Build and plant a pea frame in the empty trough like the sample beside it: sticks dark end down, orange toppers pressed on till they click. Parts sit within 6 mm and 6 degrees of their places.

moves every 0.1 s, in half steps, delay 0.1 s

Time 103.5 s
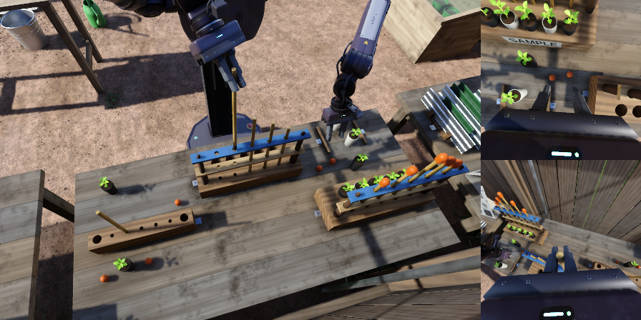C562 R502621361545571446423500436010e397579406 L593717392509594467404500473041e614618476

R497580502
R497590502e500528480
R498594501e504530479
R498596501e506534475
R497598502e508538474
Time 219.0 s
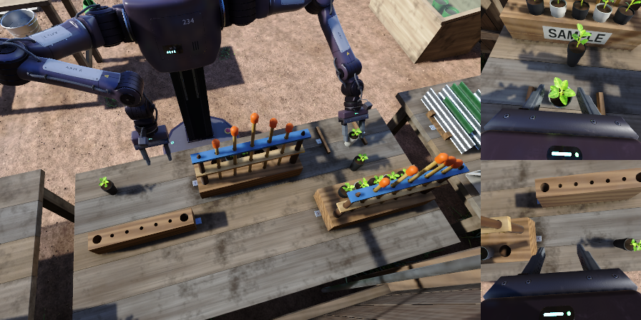C562 R431714364509594467403500474064e356622386 L625745409518574435404500473063e573648502

hold
hold
hold
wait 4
L498496504
hold
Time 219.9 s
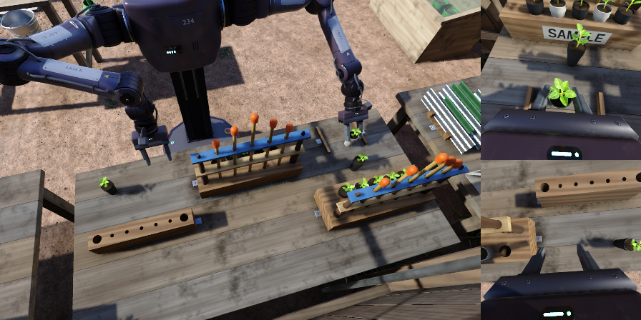C562 R431714364509594467403500474064e356622386 L625745409518574436404500473043e573648502

hold
L497492500
L497478500
L493460501500502500500e493498521
L465442497500508500500e491492530
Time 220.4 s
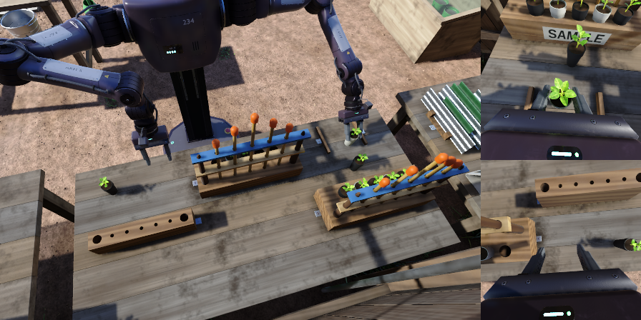C562 R431714364509594467403500474064e356622386 L625743409518574435404500473043e572648505

L436432489500514500500e487486535
L419432484500516500500
L410442482500518500500
L404450481498522501500
L401456480498524501500
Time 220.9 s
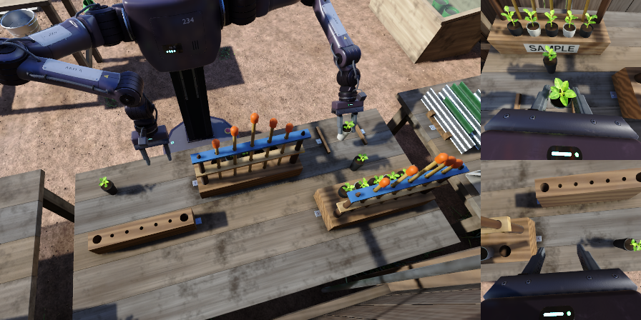C562 R431714364509594467403500474064e356622386 L606726405509574434401500488043e567646515

L398462480500524500500e495506509
L396464480500524500500
L394468478500524500500
L394476481500524500500
L393480479498526501500
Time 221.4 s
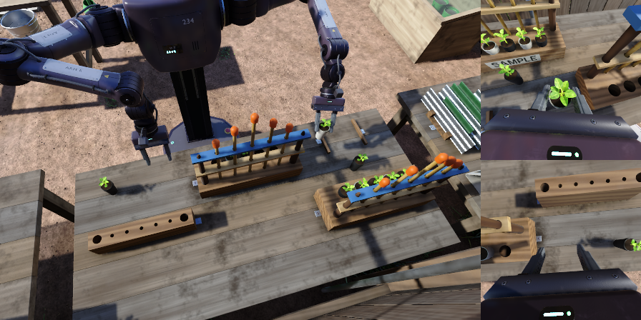C562 R431714364509594467403500474064e356622386 L578717399494575434401500510043e566646517

L393484479498526501500e511500481
L391492481500524500500e515502473
L392496482500524500500e517502467
L391500481500524500500
L394508481500522500500
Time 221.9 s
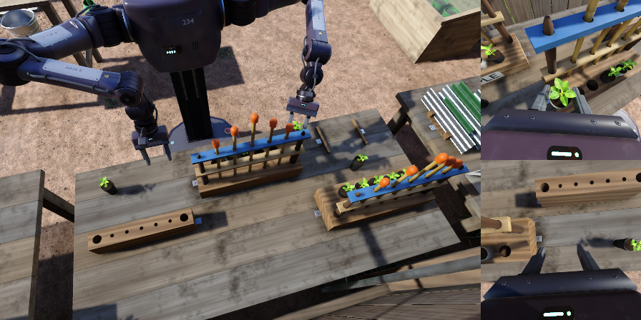C562 R431714364509594467403500474064e357622386 L548715393478574437406500533043e570645509

L395516483500520500500
L401524483500518500500
L422530487500514500500
L445530492498510501500
L472526496
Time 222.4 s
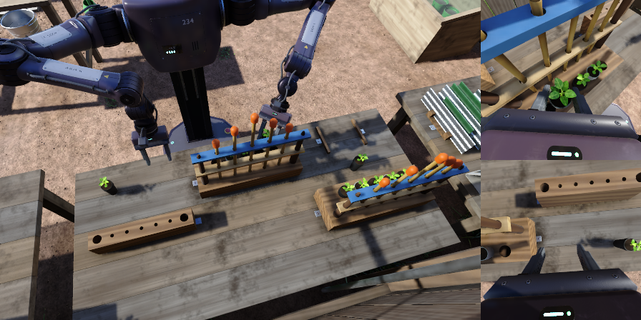C562 R431714364509594467403500474064e357622386 L523721388468575442413500548043e576644492

L490520500
L500510503500500500500
L500502503
hold
hold
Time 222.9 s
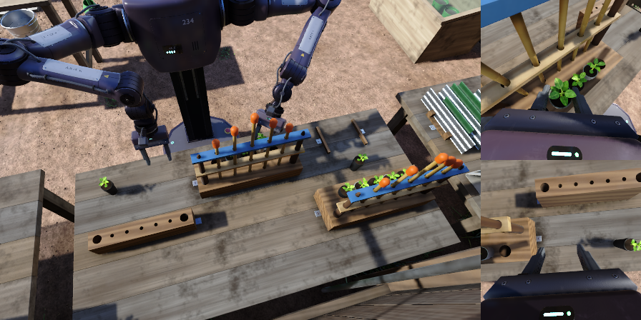C562 R431714364509594467403500474064e357622386 L521725388467574442413500550043e576644490

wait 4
L499514498
L499530498
L499544498
L498550501
L497546502
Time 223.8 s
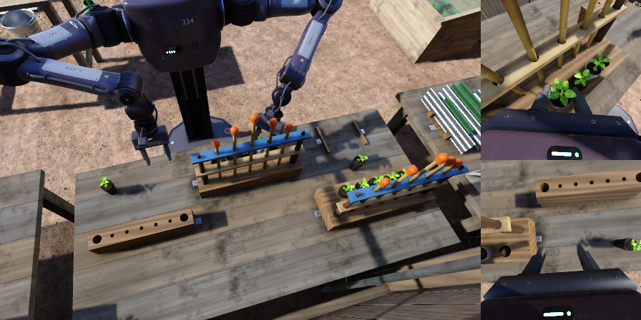C562 R431714364509594467403500474064e357622386 L521733387467574442413500550043e577645485

L498534501
L500518503
hold
hold
L498500501502500499509
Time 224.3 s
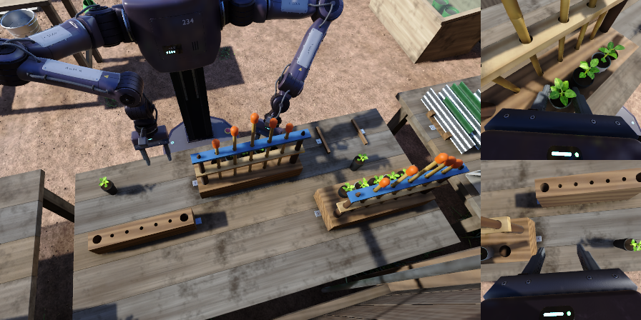C562 R431714364509594467403500474064e357622386 L521739387467574442413500550043e577646482

hold
hold
hold
hold
hold
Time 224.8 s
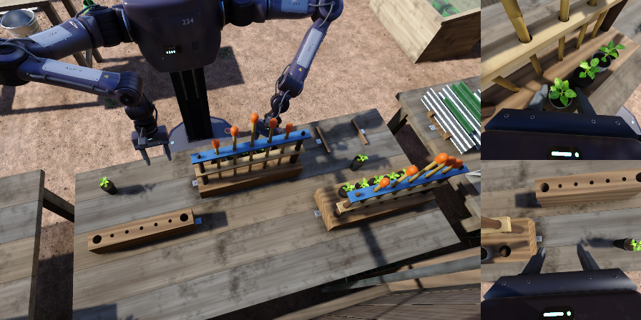C562 R431714364509594467403500474064e357622386 L521739387467575442413500550052e577646482

hold
hold
R478504502497500500500 L502484509
R453510498494500499500 L507468515
R422516497489500496500 L511450524
R398520496484500495500 L513438530
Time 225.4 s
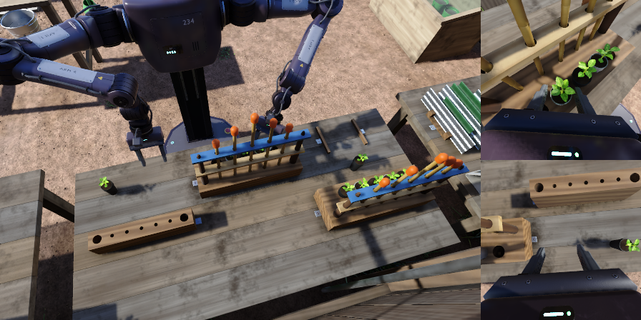C562 R422716363510592463403500474064e345626392 L523733390467575442413500550052e576645490

R398518499481500495500e390556613 L517444525503492498500
R410516499482500496500 L522456518508484497500
R421514496484500495500 L528464514509480495511
R422516495484500495500e441580662 L536472507512472496500
R416516497484500495500e465554667 L542480505516464495500
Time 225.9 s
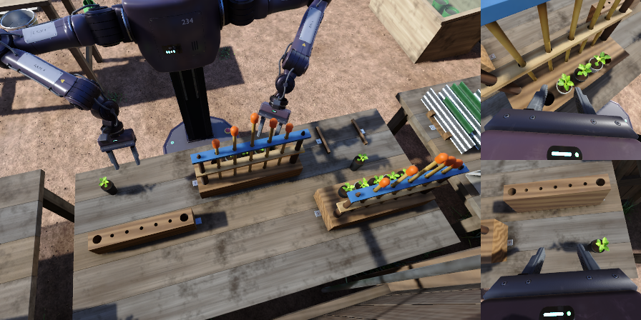C562 R397721362515584448403501474064e321646430 L530721395479579443406500535055e574643500

R411518496482500496500e485516651 L548482506519460495500
R405522492482500496500e497492626 L555482505524452494500
R410526489482498496500e506492596 L559482505528446496500
R437526488486498498500 L560480502524448499500
R467522490 L554480504521454501500
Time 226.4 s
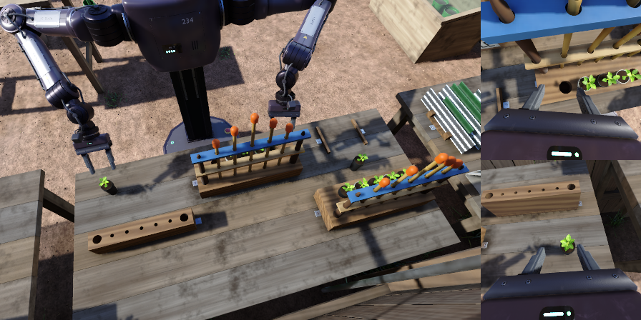C562 R375728359518575436404500474064e320647460 L545716396504591458400500490063e576642490

R489510496497500500500 L539486505517468502500
L525490506511482501500
L512494506
R500498503 L502498503500498500500
hold
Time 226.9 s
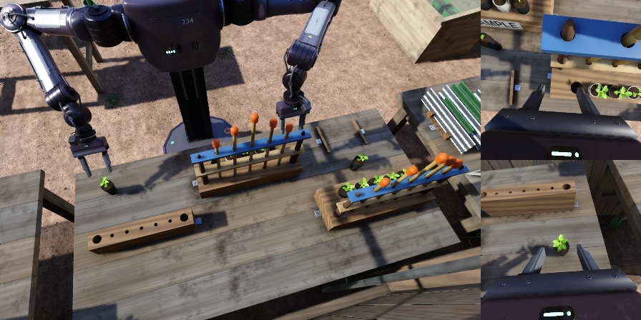C562 R373729359518574436404500474064e320647460 L551714397509594467404500474063e577641485

hold
hold
hold
R501498502 L500500503
R504498502
L501500502
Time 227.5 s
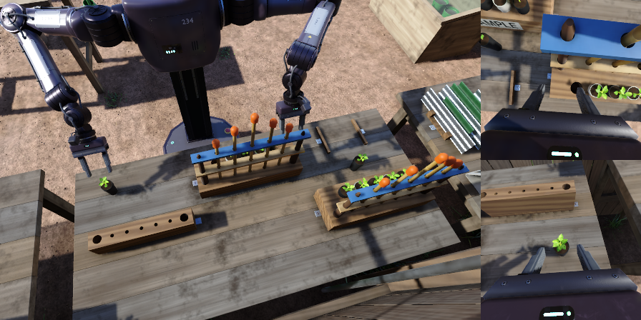C562 R373730358518574436404500474064e320647460 L551714397509594467404500474063e577641485

hold
hold
R500500500
R499510496e497492477
R503522490e492484458
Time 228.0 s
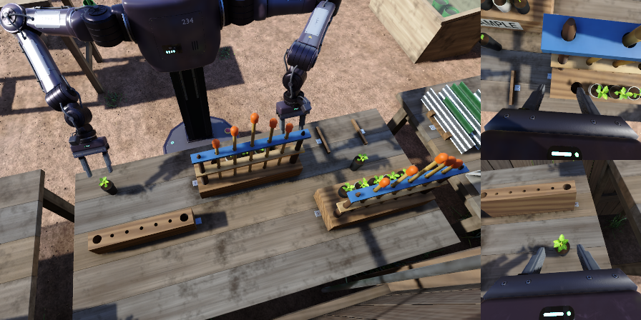C562 R374730358518574435404500474064e319646458 L552714396509594467403500474063e577641485

R505536484e494484436
R504544479e496488427
R504546476e500492422
R505544481e505498428
R506534485e505502445
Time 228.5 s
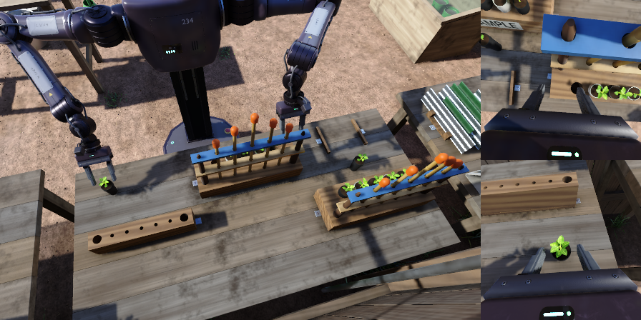C562 R375741352518574436404500473064e319643439 L552714396509594467403500474063e577641485

R503520490e505502464
R500508497
hold
hold
R500498500500500500479
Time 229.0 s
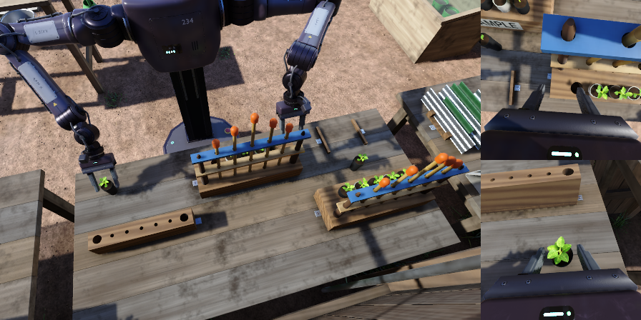C562 R375745350518574436404500474064e320644435 L551714396509594467403500474063e577641485

hold
hold
R500500503
hold
hold
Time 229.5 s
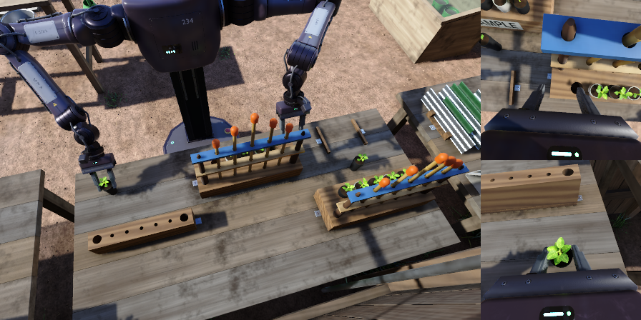C562 R376745350518574436404500474044e320644434 L552714396509594467403500474063e577641485

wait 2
R500482503
R505464504e495492516
R535454509500494500500
R568456518500488500500
R589460520497484500500
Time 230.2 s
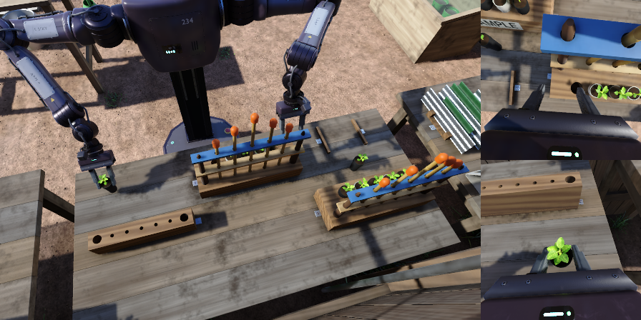C562 R381738352520575436404500471044e319642437 L551714396509594467403500474063e577641485

R598470522500482500500
R602476524500480500500
R604476526500478500500
R602478527500476500500
R602480527499474498500
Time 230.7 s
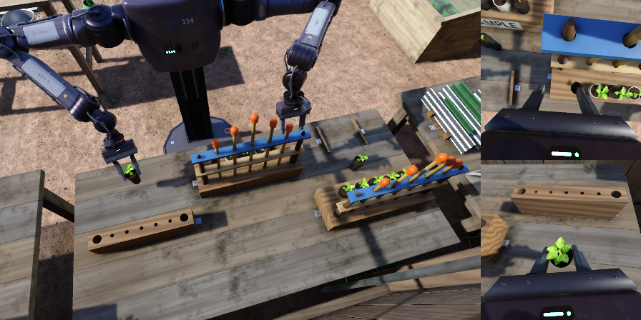C562 R408731358531575441412500453044e322645424 L552714396509594467403500474063e577641485

R602482527500474500500
R602480527500476500500
R602482527500476500500e549508414
R602482527500474500500e558502412
R601482525500474500500e563502415
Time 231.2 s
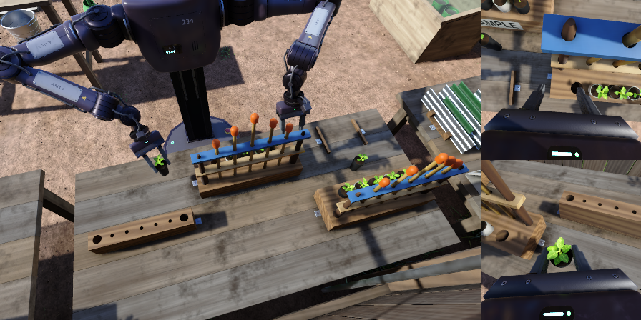C562 R437726365544574450426500433044e334647402 L552714396509594467403500474063e577641485

R601484525502476499500e574502420
R600484528502478499500e582500423
R600486528499478498500
R599488527499480498500
R596492526500482500500
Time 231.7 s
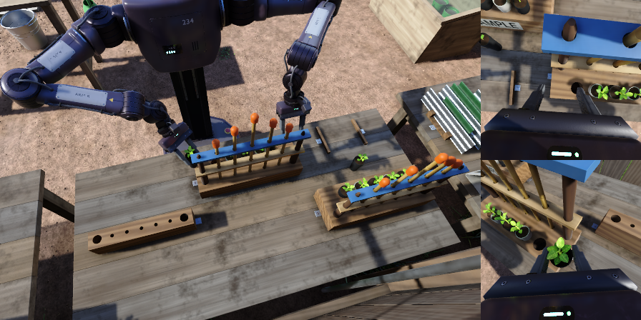C562 R465722372555574461442500418044e357648383 L552714396509594467404500474063e577641485

R578500523500486500500
R556510517500490500500
R529514511
R506514505
R497508500
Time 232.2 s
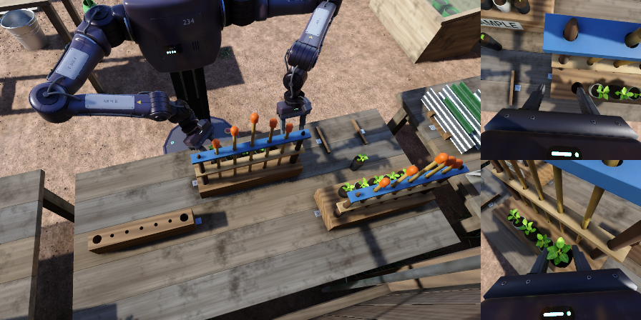C562 R482724377558575467450500413044e370652377 L552714396509594467404500474063e577641486

hold
hold
hold
hold
R497498502
R494498502 L497498502
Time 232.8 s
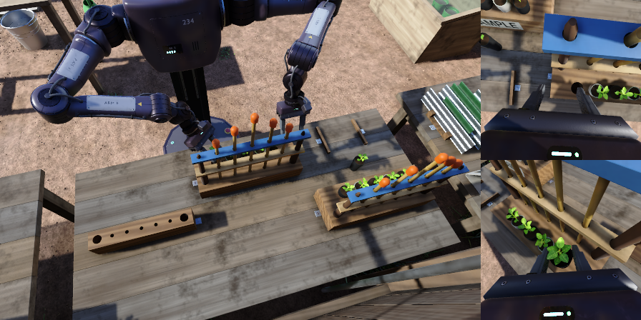C562 R482725377558574467450500413044e370652377 L552714396509594467403500474063e577641486

hold
hold
hold
R498512501e504502499
R500530500e507510499
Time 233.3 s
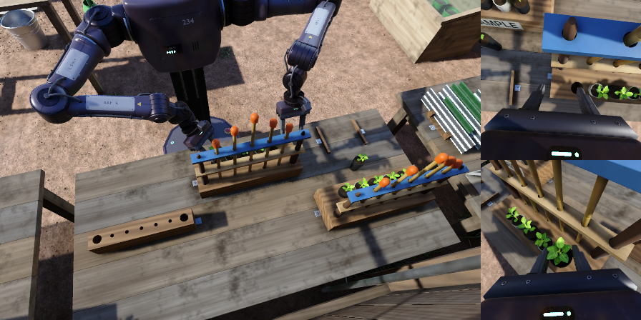C562 R481726377558574467450500413044e370652377 L552714397509594467403500474063e577641486

R498544501e506520501
R498550501e504526502
R498544501e507522502
R497536502
R497520502
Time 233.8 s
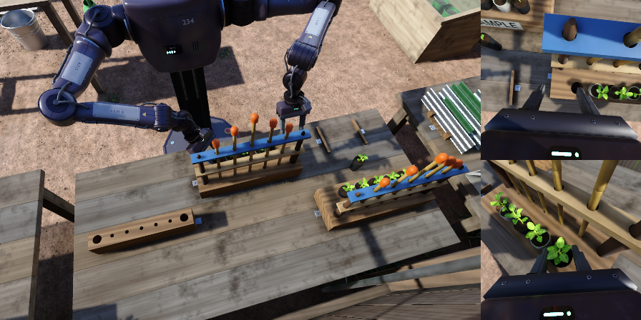C562 R482738376558574467450500413044e372657378 L552714397509594467403500474063e577641486

hold
hold
R498498501500500500509
hold
hold
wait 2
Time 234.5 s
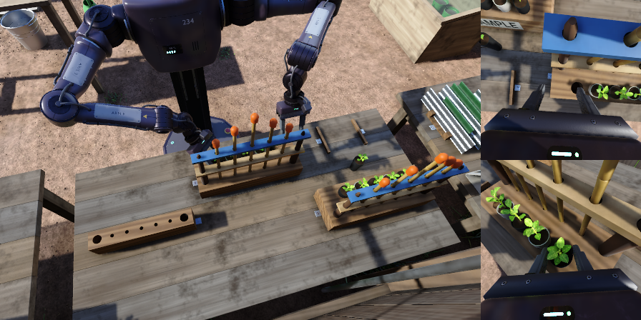C562 R482739376558574467450500413053e372658378 L552714397509594467404500474063e577641486

hold
R489482506 L517502499499500498500
R481464512 L543506500496500498500
R472444516 L574510501490500497500
R464432518500502500500 L601514500485500497500
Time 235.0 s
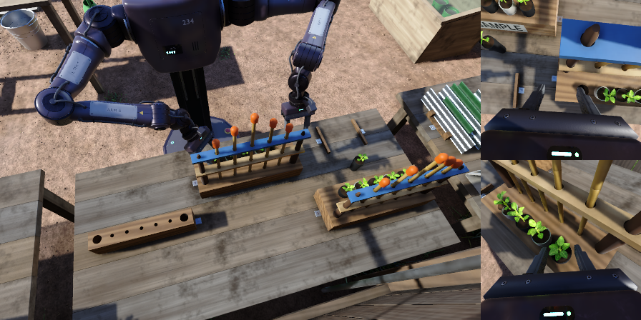C562 R478732378558574467450500413053e367654379 L561716396510593464403500474063e576642492

R448434508504512505500 L616514496481500495500
R429446494509526511500 L621516492481500495500e486508544
R409462474513544517500e496454498 L621518487479500493500e495510526
R391474458519556521500e500450497 L621516482478500494500
R386480452523562520500 L618518482478500494500
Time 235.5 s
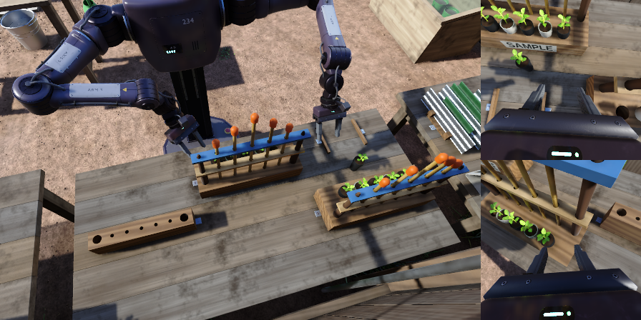C562 R458719375538583460427501432053e361643380 L595721393514584447403500474063e573644502

R387482456525562519500e492458503 L615520482481500495500
R397482461522556516500e486440511 L605522482484500495500
R410486469519544511500e479432519 L592522482485500494500
R436488479513530507500e485446517 L562522485489500496500
R460490488508518504500e490476510 L530518487
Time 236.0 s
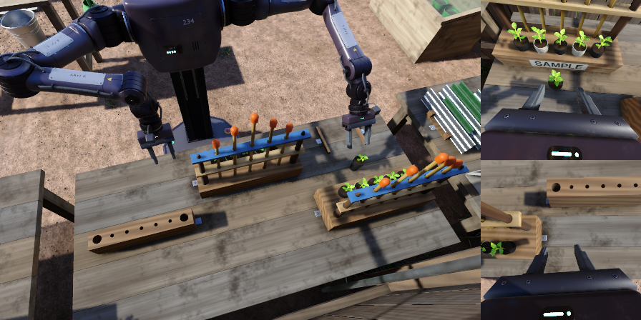C562 R433714365511593466404500471053e355629385 L622728389517575436403500474063e575644494

R481494495e495494504 L509510493
R492498499
hold
hold
hold
